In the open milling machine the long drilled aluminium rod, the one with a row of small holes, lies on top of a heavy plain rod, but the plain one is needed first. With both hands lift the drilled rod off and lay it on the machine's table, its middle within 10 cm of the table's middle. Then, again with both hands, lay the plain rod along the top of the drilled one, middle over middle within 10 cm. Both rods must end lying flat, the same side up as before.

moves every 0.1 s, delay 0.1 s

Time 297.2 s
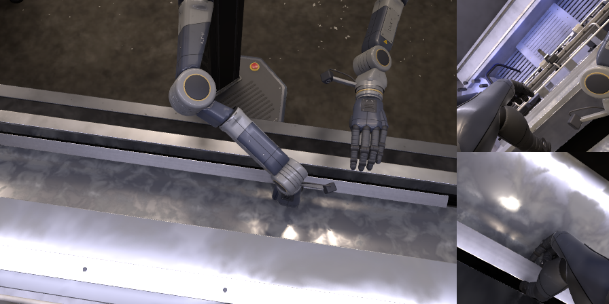C568 R552790339526572564490568427022t514516625i516563624m506543573r490540565l478539558e480705368 L575722335495562422524577559084t515503625i521404626m504404625r488403622l472404607e618718460

Rt505543485i505471487m500500497r500500497
Rt504541486i504474488m500500497r500500497l501501498
Rt504538488i504477490m500500497l501501498
Rt503528493i503484494l500500498
R498501495t500510499i498493498m500500501r500500501l500499501
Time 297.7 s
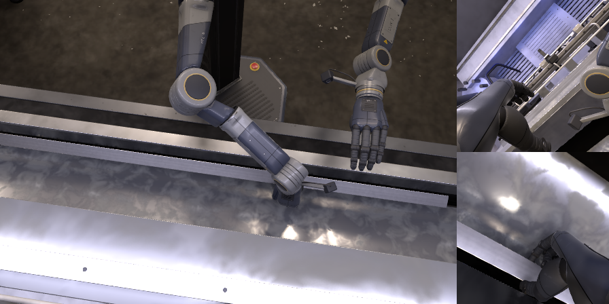C568 R552790339526573563489567427022t515516625i523562624m506543568r490540561l479540555e480704368 L575722335495562422524577559084t515503625i521404626m504404625r488403622l472404607e618718460

R499502494t498500500i493501500m500500502
R497503493
R497502494i499503501
Rt501507500i499502500
Rt501509500
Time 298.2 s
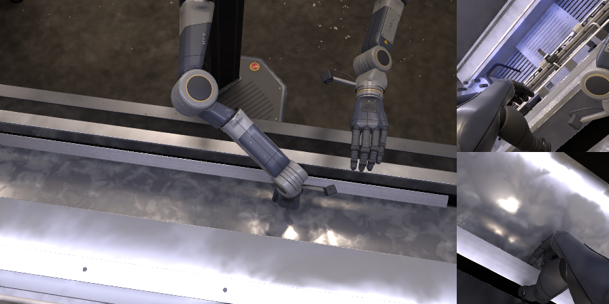C568 R552791338526573563490567427030t513508625i516561623m506543570r490540562l479539556e481705368 L575722335495562422524577559084t515503625i521404626m504404625r488403622l472404607e619718460

Rt501510500
Rt501512499i499503500
Rt501513499
Rt501514499
Rt501515499i498504501
Rt501516498
Rt502517498
Rt502518498i499503501
Rt502518498
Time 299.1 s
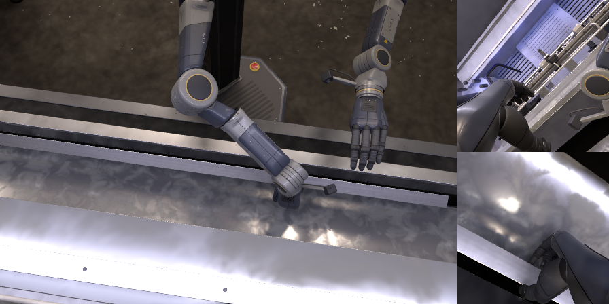C568 R552791338526573563490567427028t513511624i515564624m506543570r490540562l479539556e481705368 L575722335495562422524577559084t515503625i521404626m504404625r488403622l472404607e618718460

Rt502519498
hold
Rt502520498
Rt502521498
Rt502522497
hold
Rt502523497i499501500
Rt503523497
hold
R496501493i500500499
R496501491t503523497i500499499
Ri500499500
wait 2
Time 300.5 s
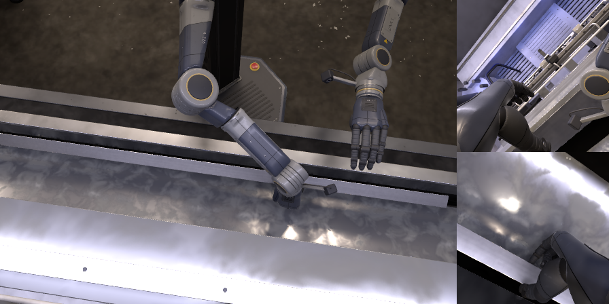C568 R552791338526573564490568427027t513511625i515564624m506543570r490540562l479539556e482706368 L575722335495562422524577559084t515503625i521404626m504404625r488403622l472404607e618718460

Rt503525497
hold
R496502493497501500500
R496503494495501501500
R496504495495501501500
Rt503526497e501497499
hold
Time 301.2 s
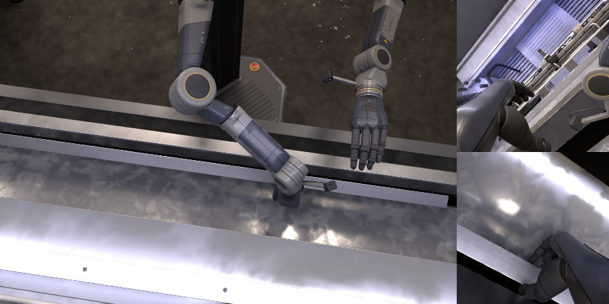C568 R552791338526575560490564424027t514511625i515563624m506543570r490540562l479539556e480704368 L575722336495562422524577559084t515503625i521404626m504404625r488403622l472404607e618718460

hold
R496501492
R496499490
R496499490
hold
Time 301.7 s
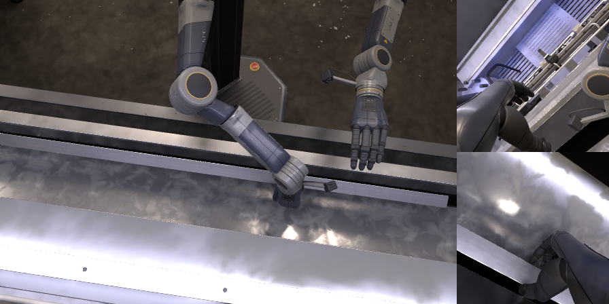C568 R552791338525575561490564424028t513511625i515564624m506543570r490540562l479539556e481704367 L575722336495562422524577559084t515503625i521404626m504404625r488403622l472404607e619718460

hold
R495500488
R495501485
hold
hold
Ri500501500
